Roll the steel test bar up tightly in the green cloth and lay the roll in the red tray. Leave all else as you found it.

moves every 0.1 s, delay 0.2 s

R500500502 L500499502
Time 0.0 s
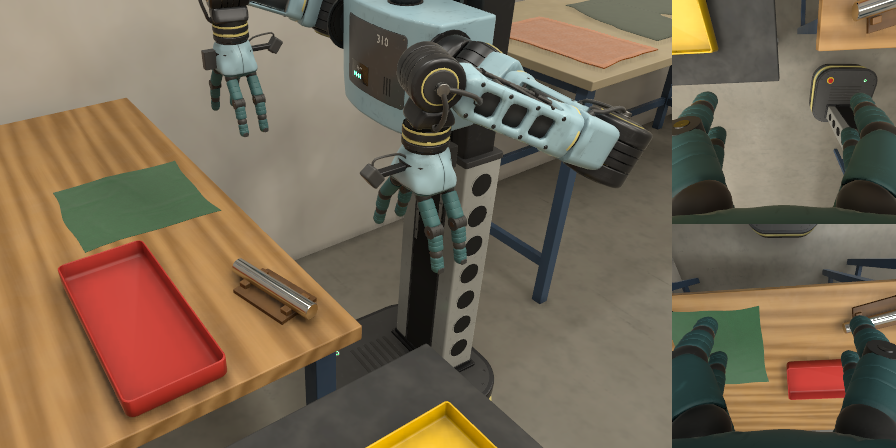C533 R455613513500600500551500414112t519434631i519566631m481566631r481434631e437569587 L526619426500600500449500586112t519566631i519434631m481434631r481566631e592597447

hold
L500500501500503500500
R501499501 L500502501501507501500
R501499501 L500505501501513501500
L499508501502519502500e499507501
L498511501503526502500e499508500
L495513502503532503500e498512500
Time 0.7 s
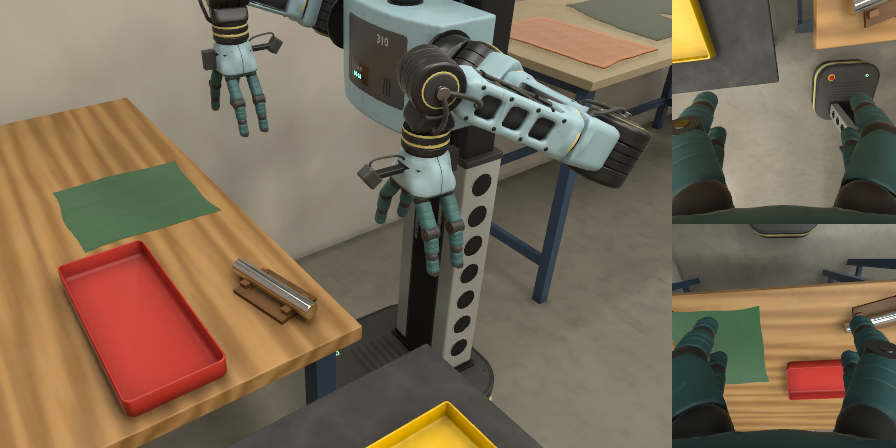C533 R455613513500600500551500414112t519434631i519566631m481566631r481434631e437569587 L526620426500600501457499590112t519566631i519434631m481434631r481566631e592597447

L493516503503538504500e498512500
L490518504503544506500e495514499
L487520506504550507500e492516498
L482521508504556509500e489517497
L478522511503561511500e487517497
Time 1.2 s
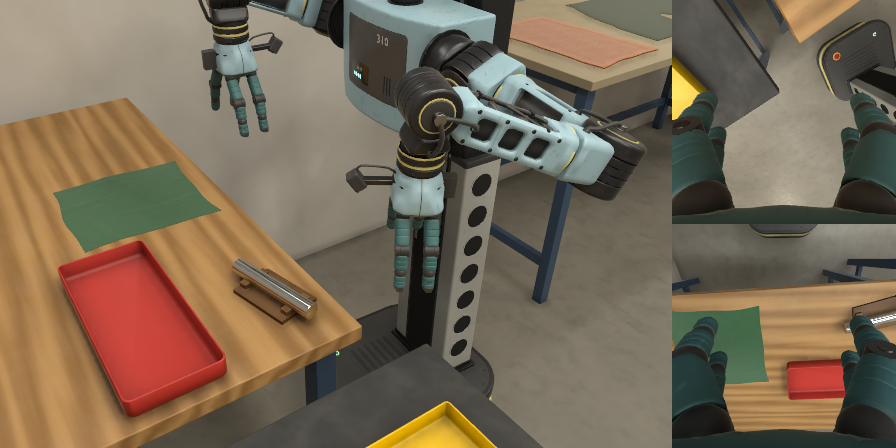C533 R455613513500600500551500414112t519434631i519566631m481566631r481434631e437569587 L523627427496600507507493599112t519566631i519434631m481434631r481566631e591601447

L473522514502565512500e484517496
L469521517500569514500e480517495
L466520520499573515500e476515494
L462518522498576516500e473513493
L461515524496578516500e470508492
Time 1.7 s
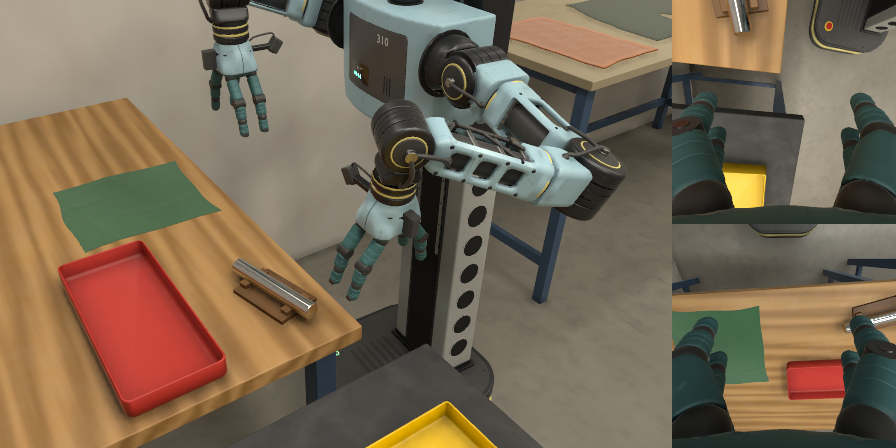C533 R455613513500600500551500414112t519434631i519566631m481566631r481434631e437569587 L512636431492598517583498555112t519566631i519434631m481434631r481566631e586608445

L460512525495578516500e468506492
L460509526493578515500e467501492
L462507526492577514500e466497492
L465505525491576513500e467491492
L468503522491573511500e469489493
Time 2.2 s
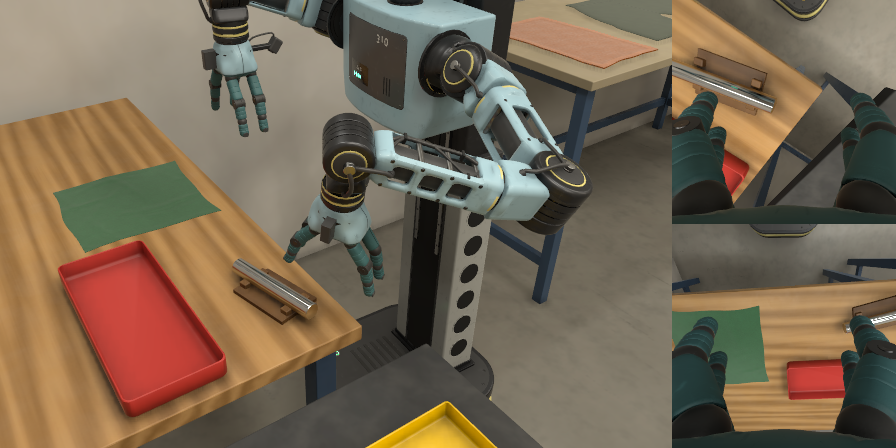C533 R455613513500600500551500414112t519434631i519566631m481566631r481434631e437569587 L494642442492598520578519440112t519566631i519434631m481434631r481566631e571612442

L472501519490569509500e471486494
L476500515490564507500e474483495
L480499512490559505500e477482496
L484499509490553503500e480482497
L487498507491546502500e483484498
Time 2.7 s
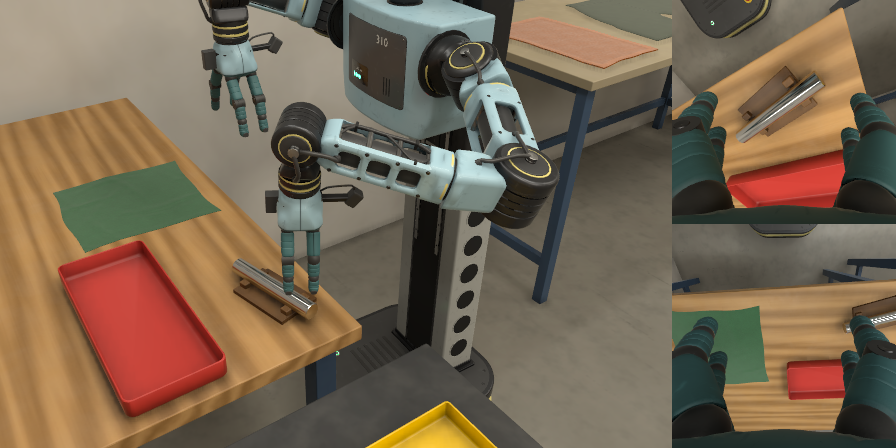C533 R455613513500600500551500414112t519434631i519566631m481566631r481434631e437569587 L483643448496599513499513401112t519566631i519434631m481434631r481566631e561608439

L490498504492539501500e485486499
L493498502493531500500e489486499
L496498501495524499500e490490500
L497498501496517500500e493493500
hold
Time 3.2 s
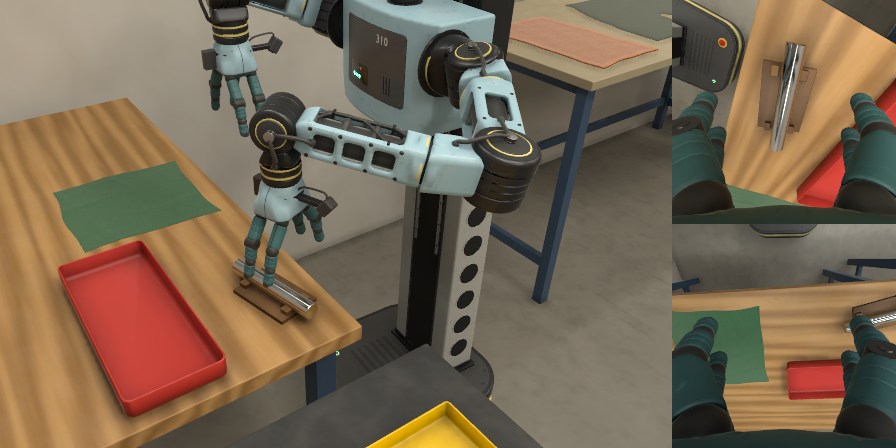C533 R455613513500600500551500414112t519434631i519566631m481566631r481434631e437569587 L478643450500600502442502419112t519566631i519434631m481434631r481566631e554601438

L500499501499504500500
hold
hold
hold
hold
L500499502
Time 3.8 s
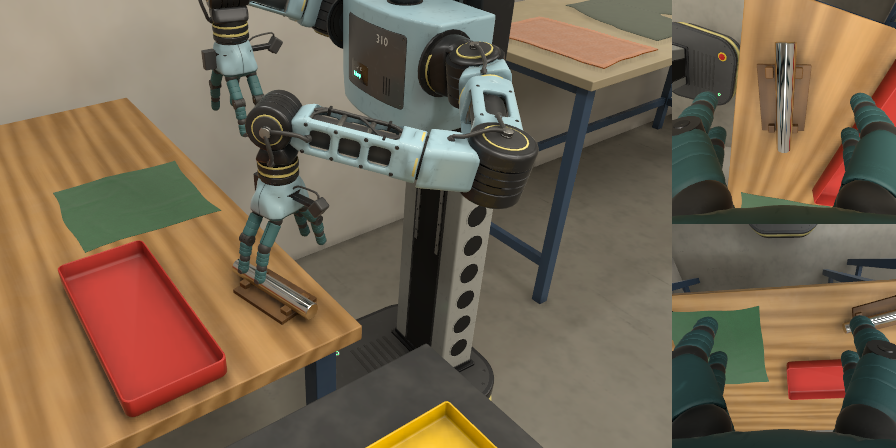C533 R455613513500600500551500414112t519434631i519566631m481566631r481434631e437569587 L478643449500600500433500426112t519566631i519434631m481434631r481566631e553599438

L501499503
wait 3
L500499502
hold
hold
R500501504500498500500t500512500i500488500m500488500r500512500 Lt500488500i500512500m500512500r500488500
R500504506500495500500 L500501502
R501508510500489500500t500511499i500489499m500489499r500511499 L499502502t500489500i500511500m500511500r500489500
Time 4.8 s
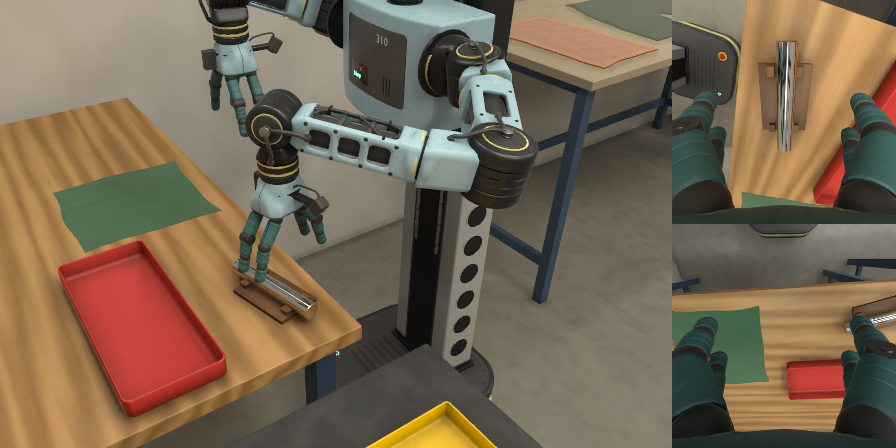C533 R455613513500600500551500414112t519434631i519566631m481566631r481434631e437569587 L478643450500600500433500426112t519566631i519434631m481434631r481566631e553599438

R501511513500484500500t500510499i500490499m500490499r500510499 L498504503t500489499i500511499m500511499r500490499
R501514516500480500500t500512500i500489500m500489500r500511500 L498505503t500489500i500511500m500511500r500489500
R500516518500478500500t500513500i500488500m500488500r500512500 L498506504t500489500i500511500m500511500r500489500
R500518519500477500500t500513500i500488500m500488500r500512500 L497507505t500488500i500512500m500512500r500488500
R501518519500476500500t500512500i500488500m500488500r500512500 L496509505t500489500i500511500m500511500r500489500
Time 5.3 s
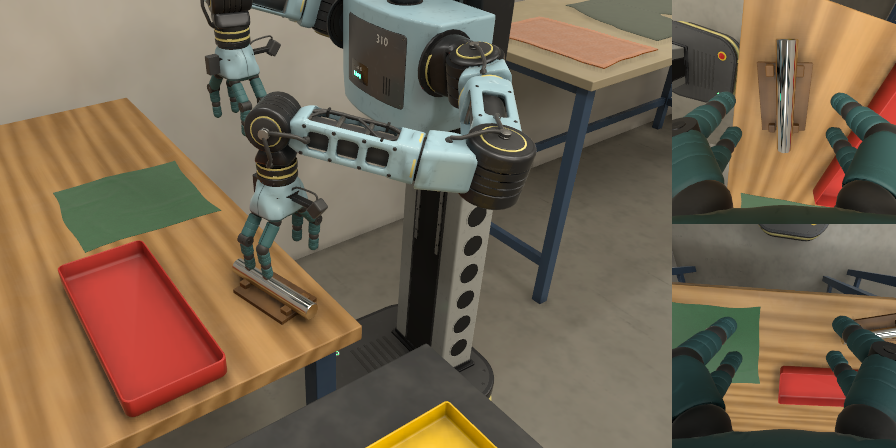C533 R455616517500600500564500423079t519453631i519549631m481549631r481451631e435571590 L477644450500600500433500426079t519547631i519452631m481452631r481549631e552599438

R501518519500476500500t500512500i500488500m500488500r500512500 L495510505t500495500i500510500m500510500r500490500
R501518519500476500500t500505500i500488500m500488500r500512500e495509516 L495512505t500496500i500505500m500505500r500495500
R500517519500476500500t500505500i500495500m500495500r500505500 L495513506500501500500t500498500i500501500m500501500r500499500
R500517519500476500500i500495500m500495500r500505500 L495515507t500491498i500510498m500510498r500490498
R501517518500476500500t500509498i500488497m500488497r500512497 L495515506t500499500i500501500m500501500r500499500
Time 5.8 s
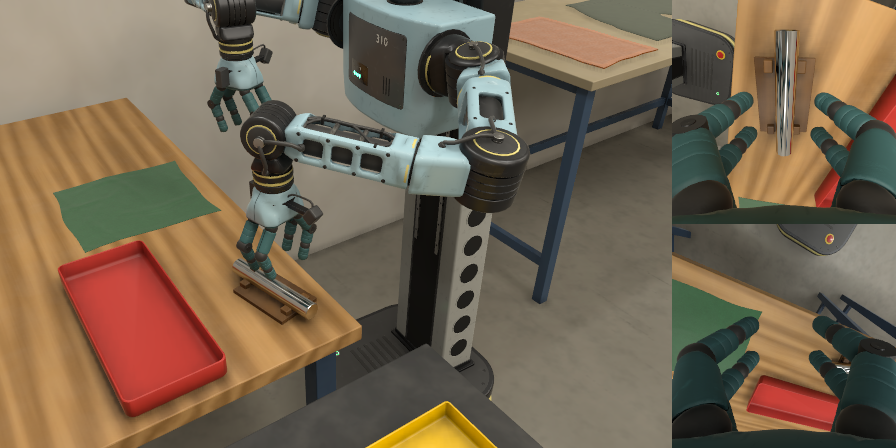C533 R455624524500600500586500449044t519471631i519531631m481531631r481469631e432577597 L475648452500600500433500426052t519534631i519466631m481466631r481534631e550601439

R501518519500476500500t500501500i500497500m500497500r500503500 L495515505i500501500m500501500r500499500
R501518519500476500500 L496515504i500497501m500497501
R501518519501476500500 L497514504i500499500m500499500r500501500
R501518518501476500500 L498513504i500499500m500499500
R501518518501476500500 L499512503
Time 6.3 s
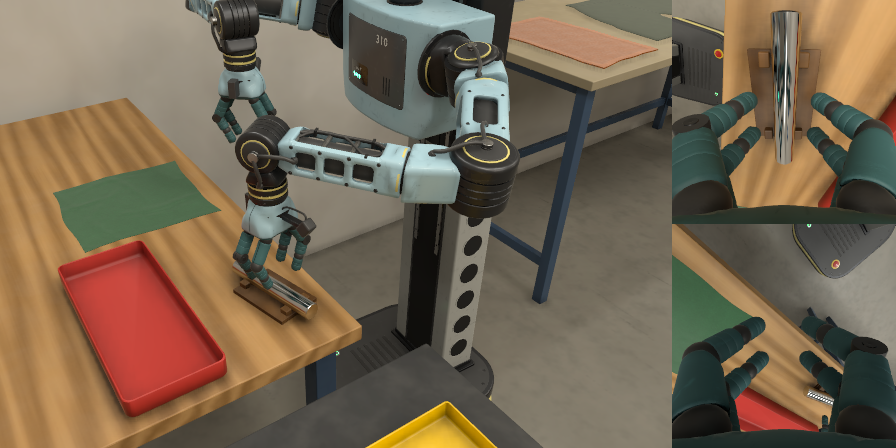C533 R455632532500600499599500485033t519475631i519524631m481524631r481476631e430582605 L473655454501600500432501427047t519531631i519468631m481468631r481531631e548604439

R501518518500477500500 L500512502
R501517519500477500500 L500511501e500500500
R501517519500476500500 L500510501
R501517519500476500500e501506517 L500508501
R501517518500477500500 L501507501
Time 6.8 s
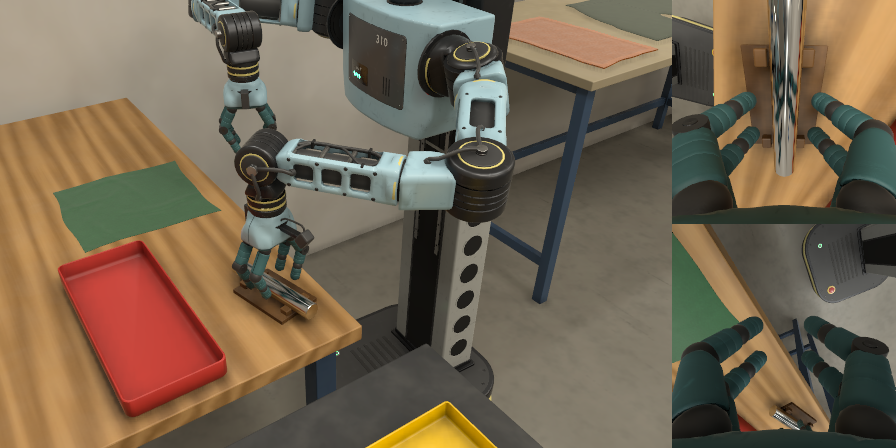C533 R455640539500600500598500519035t519474631i519525631m481525631r481475631e430587612 L472661455501600500432501427048t519532631i519468631m481468631r481532631e547605440

R500515516500480500500 L501506501
R500512513500484500500 L501504501
R501508509500488500500 L501503501
R501505505
hold
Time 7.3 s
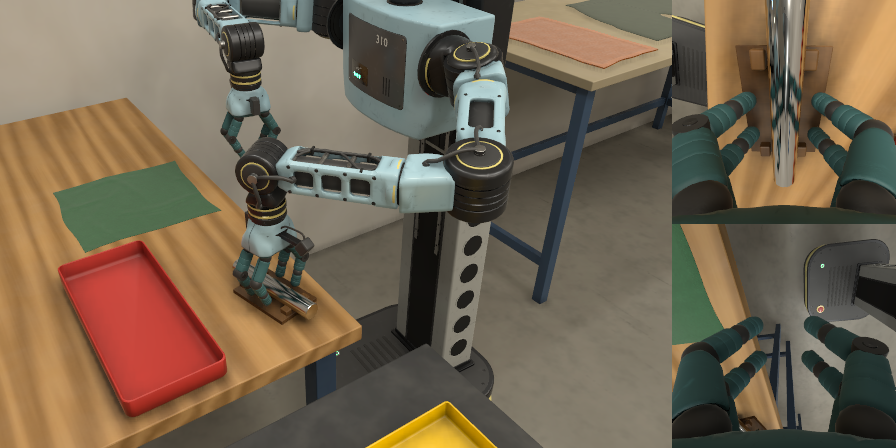C533 R455646545500600500589500546035t519474631i519525631m481525631r481475631e430589618 L472663455500600500432501427048t519532631i519468631m481468631r481532631e547606440

hold
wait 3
R501499502
hold
hold
R501499501
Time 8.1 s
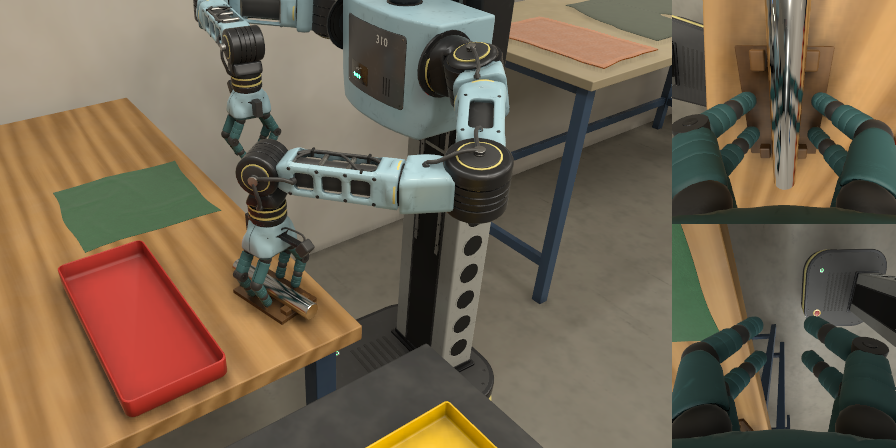C533 R455647546500600500586500551035t519474631i519525631m481525631r481475631e430590619 L472664455500600500432501427048t519532631i519468631m481468631r481532631e547606440

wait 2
Lt500488500i500512500m500512500r500488500
hold
Lt500488500i500512500m500512500r500488500
Lt500496498i500507498m500507498r500494498
Lt500484493i500523490m500523490r500477490
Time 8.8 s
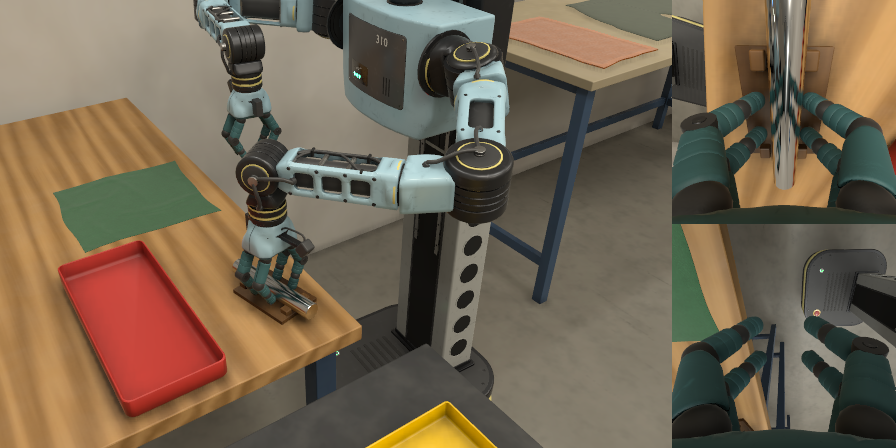C533 R455647547500600500586500551035t519474631i519525631m481525631r481475631e430590619 L472664455500600500432501427029t519522631i519477631m481477631r481523631e547606440

Lt500473486i500538477m500538477r500462477
Lt500469482i500543469m500543469r500456469
Lt500470483i500543469m500543469r500458470
Lt500471484
hold
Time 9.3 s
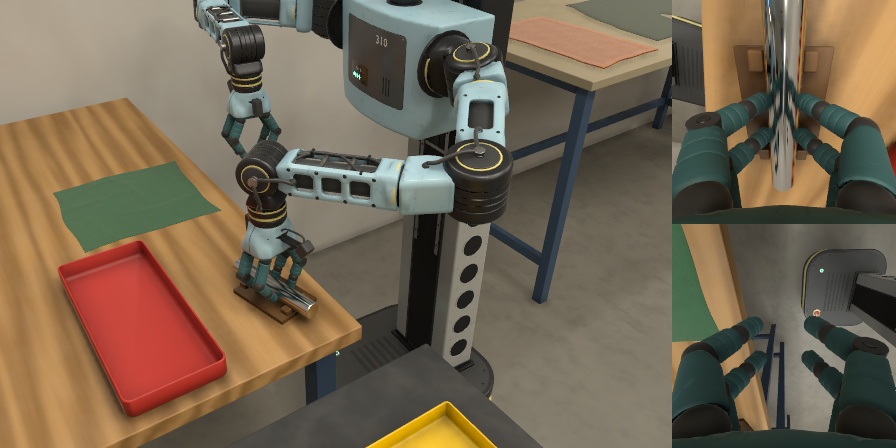C533 R455647546500600500586500551035t519474631i519525631m481525631r481475631e430590619 L472664455500600500432501427020t519518629i519481630m481481630r481518630e547606440

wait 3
L501496501
hold
hold
L501489501
L500480502
L499466506499501501500
L496457514499503501500
L490458531500505500500
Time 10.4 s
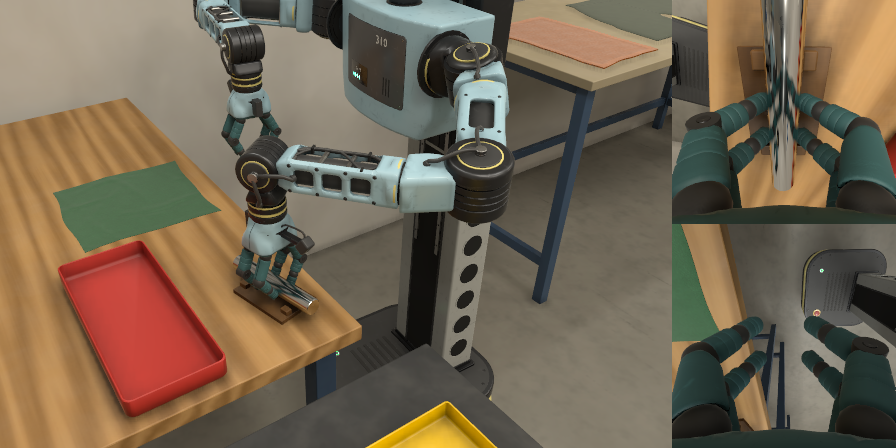C533 R455647546500600500586500551035t519474631i519525631m481525631r481475631e430590619 L472661455500600500432501427020t519518629i519481630m481481630r481518629e548605440

L484470548500508500500
L479485560500510499500
L477495566500511500500e454503516
L477500568500512500500e452503520
L478501568500512500500e453503523
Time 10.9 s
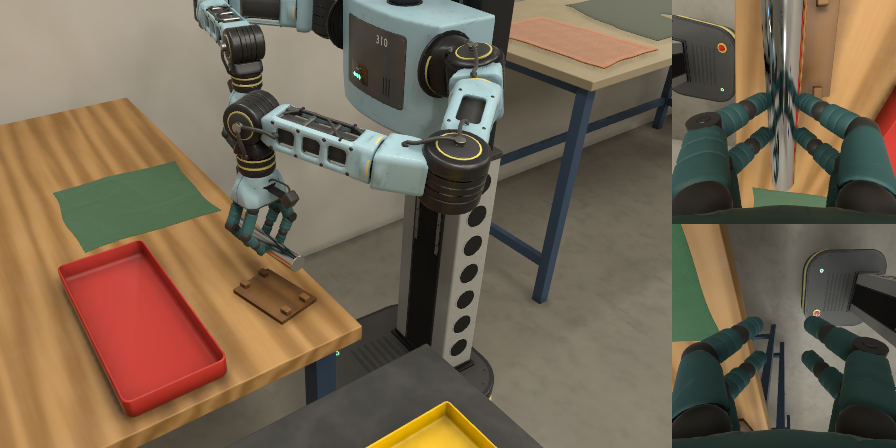C533 R455647546500600500586500551035t519474631i519525631m481525631r481475631e430590619 L467650470500600500426500433020t519518629i519481630m481481630r481518629e539603441

L479501565500511500500e454503526
L480501559501510501500e459504527
L484500547501508501500e468502523
L489499534501506501500e477501518
L495498519e488501510
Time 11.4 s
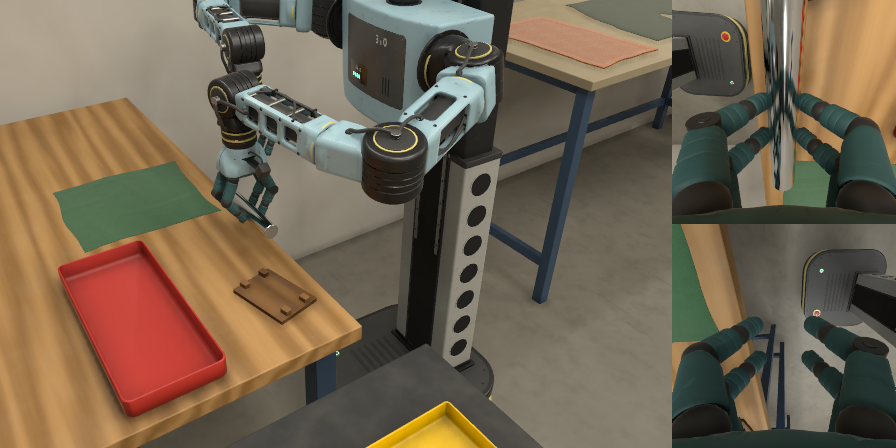C533 R455647547500600500586500551035t519474631i519525631m481525631r481475631e430590619 L457651496500600500416500446020t519518629i519481630m481481630r481518629e520604451

Le494499505
hold
hold
Lt500472485i500543468m500543468r500459471
hold
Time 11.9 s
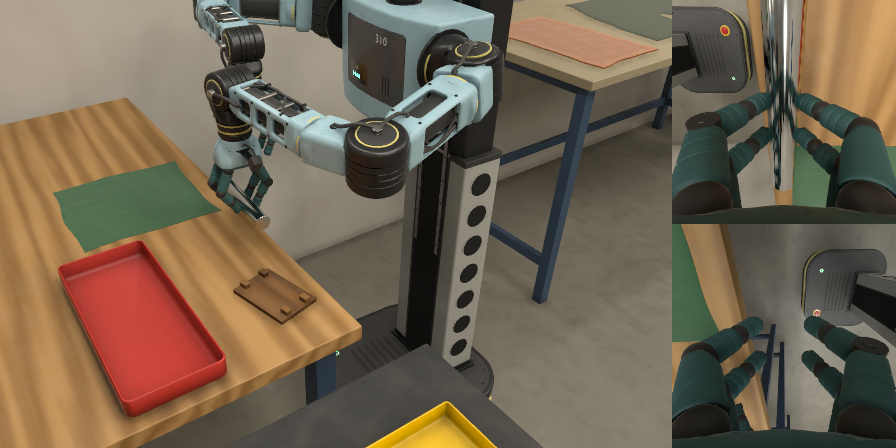C533 R455647547500600500586500551035t519474631i519525631m481525631r481475631e430589619 L455652503500600500414500449020t519518629i519481630m481481630r481518629e514605455

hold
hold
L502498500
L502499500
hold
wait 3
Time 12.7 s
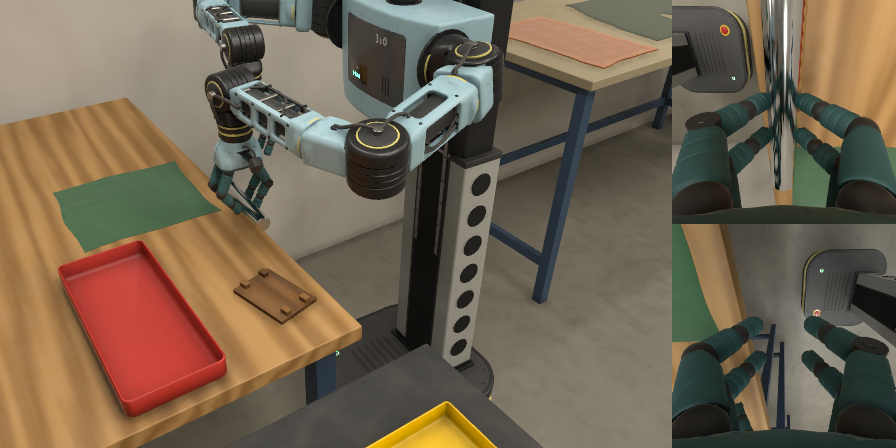C533 R455647547500600500586500551035t519474631i519525631m481525631r481475631e430589619 L455652503500600500414500449020t519518629i519481630m481481630r481518630e514605455

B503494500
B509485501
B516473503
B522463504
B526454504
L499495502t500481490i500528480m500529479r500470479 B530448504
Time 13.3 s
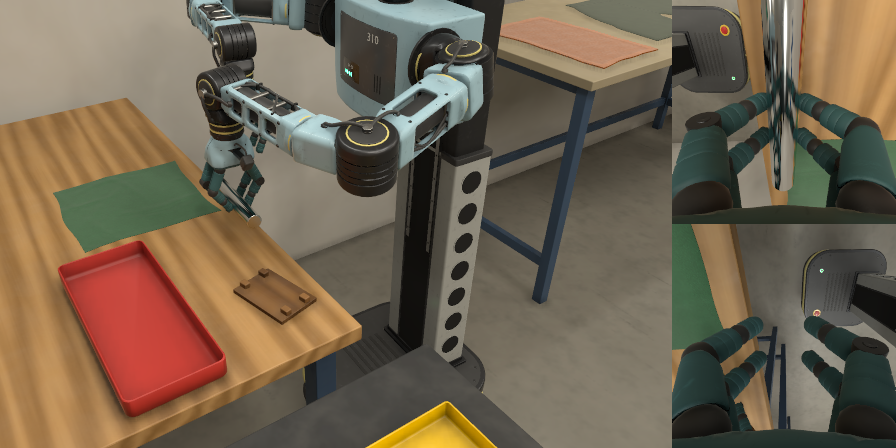C533 R446647551500600500586500551035t519474631i519525631m481525631r481475631e420590624 L446653507500600501414500449000t519506625i519497624m481496624r481505625e505605460

L501500501t500511507i500485508m500487508r500512507 B533444505
L502497500t500513507i500482509m500484508r500515507 B534442505
L501499500t500514506i500481507m500488505r500512505 B534442505
L501499501500500500500t500506502i500490503m500494502r500506502 B499502500
Lt500499500r500499500
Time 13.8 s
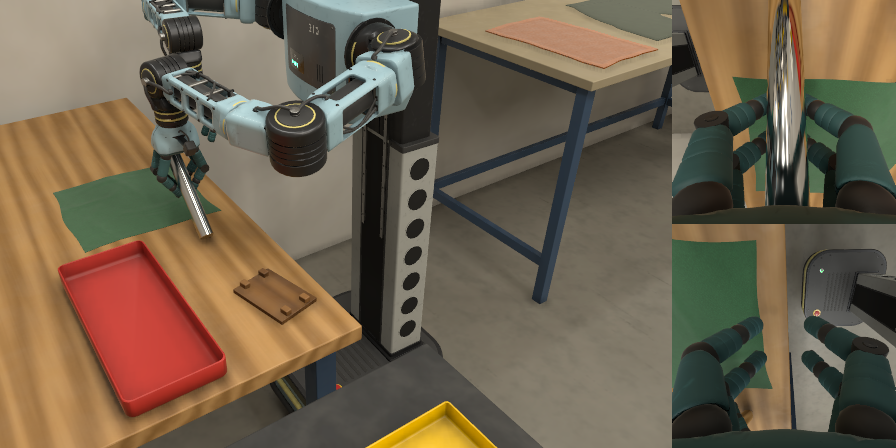C533 R420647564500600500585500553035t519474631i519525631m481525631r481475631e396589635 L420652520500600501415500447019t519518632i519483631m481486630r481514630e484605472

L517498493t500496499i500504499
Lt500496498i500506498
hold
hold
hold
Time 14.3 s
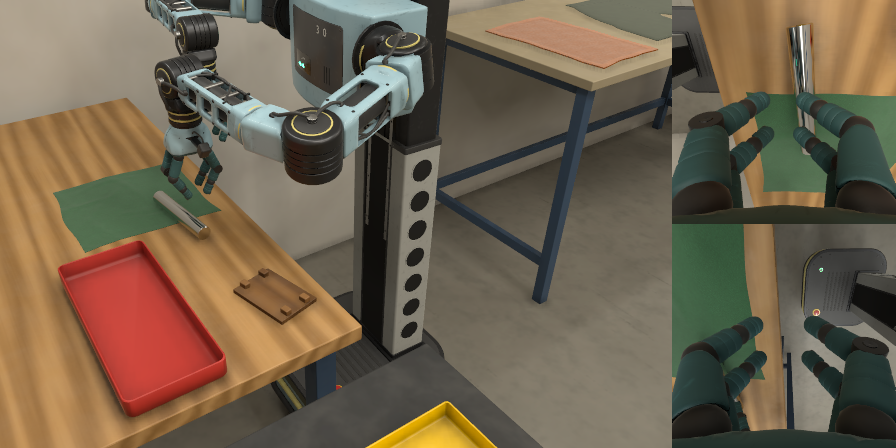C533 R432645559497600501585502553035t519474631i519525631m481525631r481475631e398589633 L432650514497600502415498447019t519517631i519482631m481483632r481517632e487605470

hold
hold
hold
R505498498 L505499498 B500500500
hold
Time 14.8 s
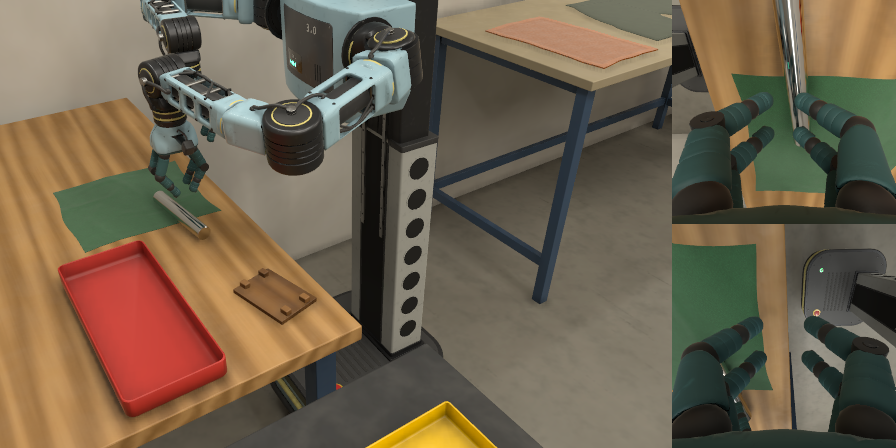C533 R423647563500600500585500552035t519474631i519525631m481525631r481475631e397589635 L424652519500600501415500448018t519517631i519483631m481483632r481517632e484605472

hold
hold
hold
L502500498500498500500t500502500i500498500m500498499r500502499
L501501497500497500500t500514500i500487500m500487499r500514499
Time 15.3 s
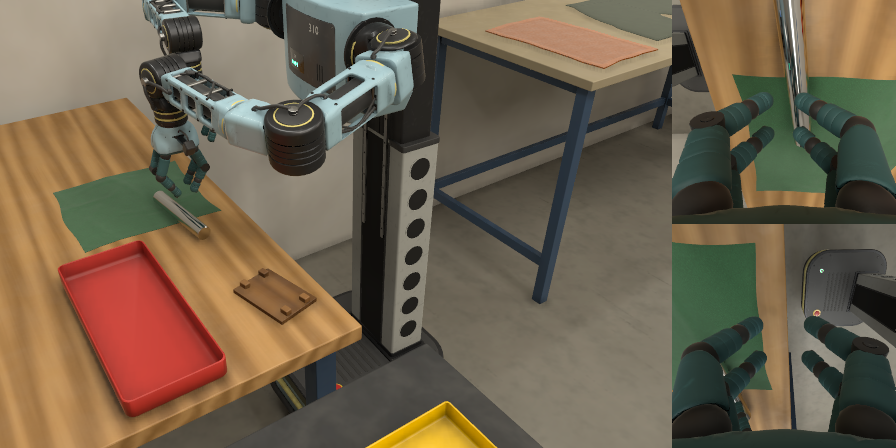C533 R423647563500600500585500552035t519474631i519525631m481525631r481475631e397590635 L423653519500600501415500448018t519517631i519483631m481483632r481517632e484605472

L499503497500495500500i500487500m500487500r500513500
L499504496500495500500r500510500
L499504495500494500500
L499504495499494500500
L499504495499494500500
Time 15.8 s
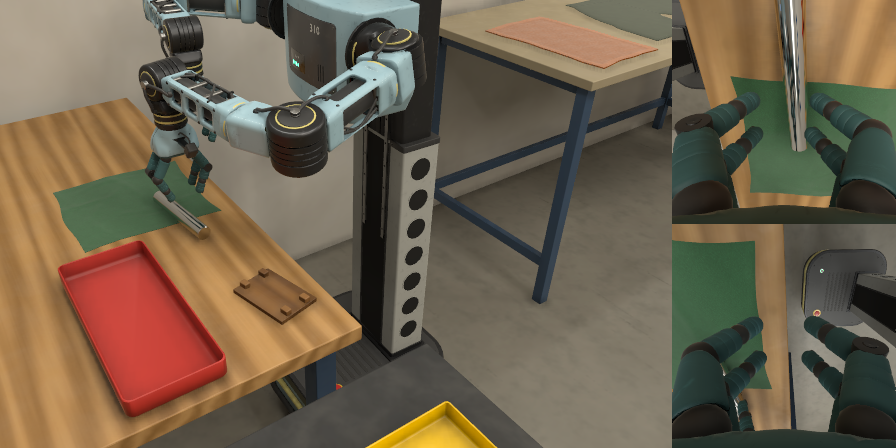C533 R423647563500600500585500552035t519474631i519525631m481525631r481475631e397589635 L423654518500600501418500443044t519530631i519471631m481471631r481529631e484606472

L499505496499494500500
L499507496500494500500
L499510495500494500500
L499515496
L500520497500497501500
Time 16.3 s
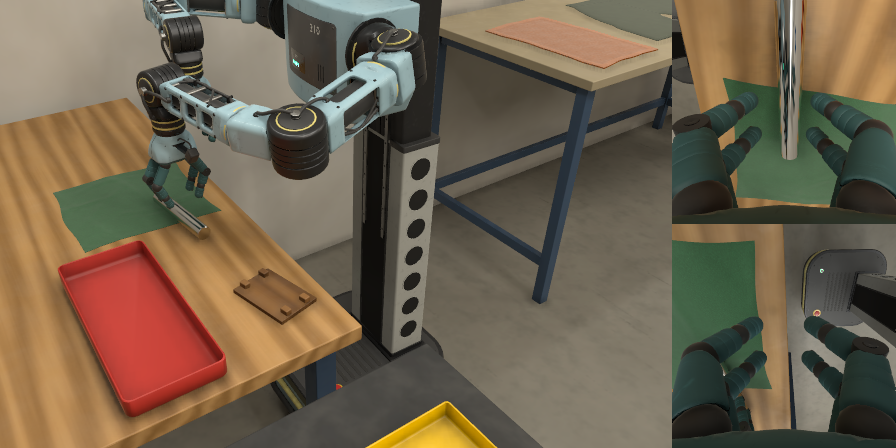C533 R423647563500600500585500552035t519474631i519525631m481525631r481475631e397589635 L422656516500600500423500436045t519531631i519470631m481470631r481530631e485607472

L501522499
L501521500
L501514501
L501507501
hold
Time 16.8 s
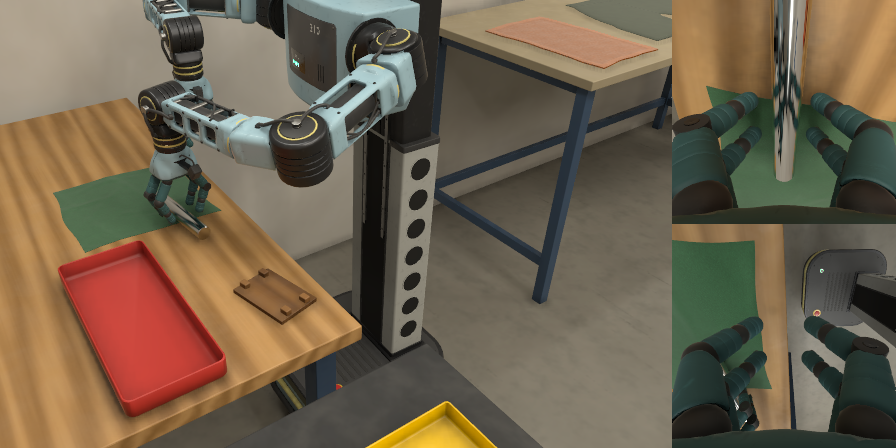C533 R423647563500600500585500552035t519474631i519525631m481525631r481475631e397589635 L422664515500600500425500434045t519531631i519470631m481470631r481530631e486610472

hold
hold
L500500499t500488500i500512500m500512500r500488500
hold
L500500499t500488500i500512500m500512500r500488500
L500500500t500497499i500505498m500506498r500494498
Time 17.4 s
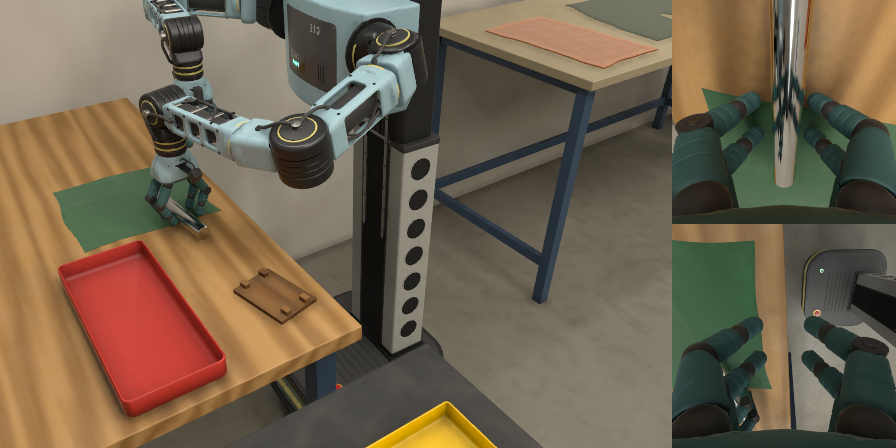C533 R423647563500600500585500552035t519474631i519525631m481525631r481475631e397589635 L422665515500600500425500434034t519525631i519475631m481475631r481525631e486611472

Lt500486494i500522490m500523489r500477490
Lt500474486i500539476m500540475r500462476
Lt500470482i500544468m500545467r500456468
Lt500471483i500543469m500544468r500457469
hold
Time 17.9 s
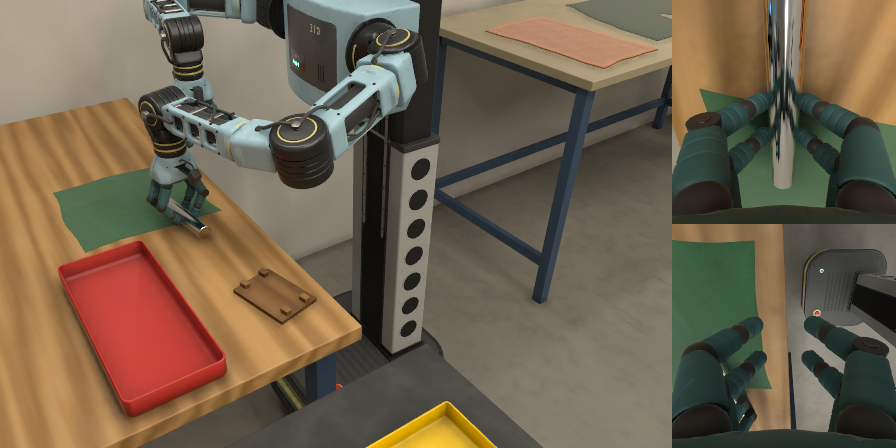C533 R423647563500600500585500552035t519474631i519525631m481525631r481475631e397589635 L421666515500600500425500434021t519518630i519481630m481481631r481518630e486611473

Lt500472485r500458470
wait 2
L501494500
L501488500
L502481501500502500500
L503476504500504500500
L505476506500506500500
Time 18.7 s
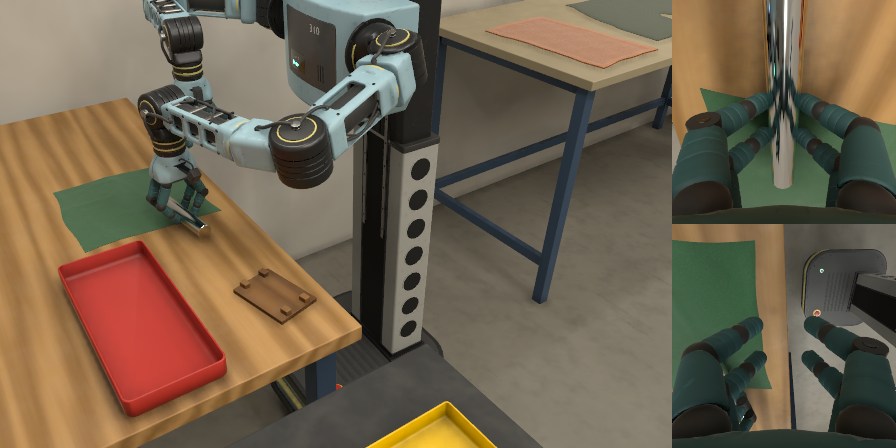C533 R423647563500600500585500552035t519474631i519525631m481525631r481475631e397589635 L421664514500600500425500434021t519518629i519481630m481481631r481518630e486611473

L505482508500508500500
L505488508500509500500
L505492508500510500500
L505494508500509500500
L504494506500507500500
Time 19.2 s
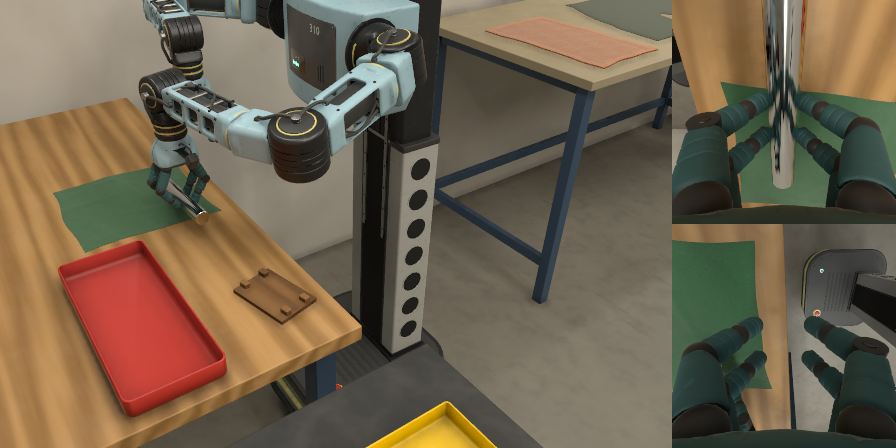C533 R423647563500600500585500552035t519474631i519525631m481525631r481475631e397589635 L423658517500600500419500441021t519518629i519481630m481481631r481518630e485608472

L503496504
L502496502
hold
hold
B502497500
B508486502
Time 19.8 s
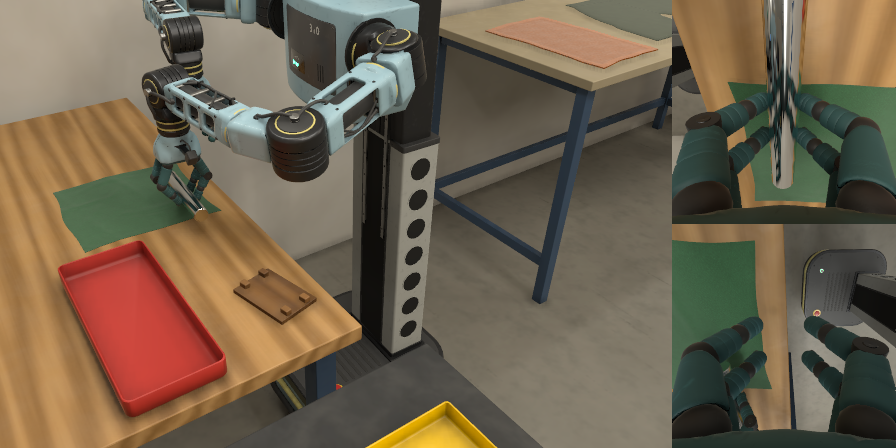C533 R423647563500600500585500552035t519474631i519525631m481525631r481475631e397589635 L423657519500600500415500448021t519518629i519481630m481481631r481518630e485608473

B516472503
B523459505
B527452505
B528451506
Lt500473486i500544468m500544467 B525457505
